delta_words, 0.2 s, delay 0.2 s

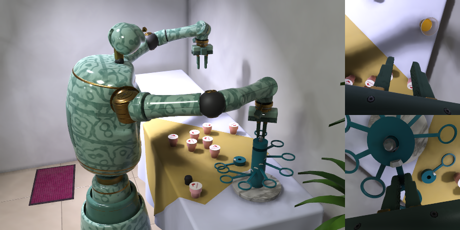R 345 715 1300, 0 100 -1, -97 0 24, 9. L 152 623 1953, 0 100 -1, 98 0 18, 30. Base. Camera 928, -1 43 90, 100 2 0

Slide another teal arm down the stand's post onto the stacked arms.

R down 14 away 1 tipaway 0 close 9 L right 0 B500500500
